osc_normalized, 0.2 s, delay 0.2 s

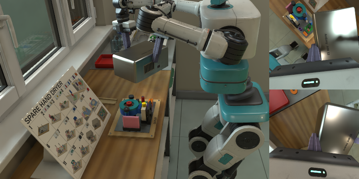R 508 -174 210, -7 5 -100, -82 56 9, 0. L 352 -72 207, 24 21 -95, 81 -58 8, 0. Base. Camera 198 1175 764, 18 -85 -50, -98 -17 -8

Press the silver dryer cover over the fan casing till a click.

[0.000, 0.000, 0.000, 0.000, 0.000, 0.000, 1.00, 0.000, 0.000, 0.000, 0.000, 0.000, 0.000, 1.00, 0.000, 0.000, 0.036]
